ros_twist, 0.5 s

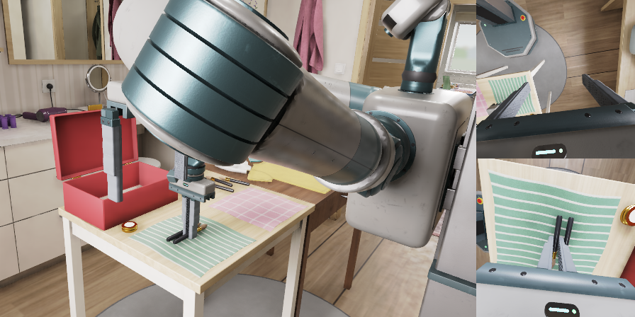R 525 163 15, 0 0 -100, 100 0 0, 12. L 338 467 303, 1 0 -100, 1 100 0, 128. Base. Camera -111 859 534, 55 -78 -30, -80 -59 7

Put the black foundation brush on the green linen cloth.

right_twist: {linear: {x: -0.001, y: 0.000, z: 0.001}, angular: {x: 0.00, y: 0.00, z: 0.00}}
right_gripper: {position: 0.027}
left_twist: {linear: {x: 0.000, y: 0.000, z: 0.000}, angular: {x: 0.00, y: 0.00, z: 0.00}}
left_gripper: {position: 0.128}
cmd_vel: {linear: {x: 0.000, y: 0.000}, angular: {z: 0.000}}
